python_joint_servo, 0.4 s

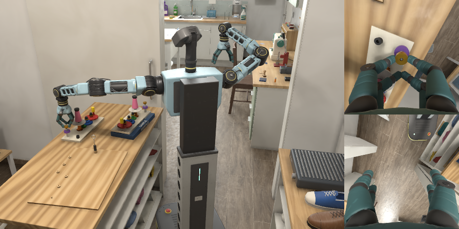R joints 139 67 -106 102 -64 115 128, 392 -329 397, 0 0 -100, 0 100 0, 112, tips 19 -66 131, 19 66 131, -19 66 131, -19 -66 131. L joints 36 95 -58 55 -73 74 40, 287 728 95, 0 0 -100, 13 99 0, 19, tips 19 17 130, 19 -18 131, -19 -6 126, -19 6 127. Torso joints 753. Base. Camera -1524 479 979, 88 -21 -43, -23 -97 -1
right.servo_j([2.433, 1.166, -1.842, 1.778, -1.119, 2.012, 2.239])
right.gripper.move(0.112)
right.move_thumb(0.019, -0.066, 0.131)
right.move_index(0.019, 0.066, 0.131)
right.move_middle(-0.019, 0.066, 0.131)
right.move_ring(-0.019, -0.066, 0.131)
left.servo_j([0.622, 1.662, -1.019, 0.951, -1.267, 1.294, 0.707])
left.gripper.move(0.019)
left.move_thumb(0.019, 0.017, 0.130)
left.move_index(0.019, -0.018, 0.131)
left.move_middle(-0.019, -0.006, 0.126)
left.move_ring(-0.019, 0.006, 0.127)
torso.move(0.753)
base.move(0.000, 0.000, 0.000)

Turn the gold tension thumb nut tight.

left.servo_j([0.608, 1.751, -1.091, 1.086, -1.196, 1.236, -0.240])
left.gripper.move(0.004)
left.move_thumb(0.019, 0.002, 0.124)
left.move_index(0.019, 0.006, 0.120)
left.move_middle(-0.019, 0.004, 0.121)
left.move_ring(-0.019, -0.003, 0.122)
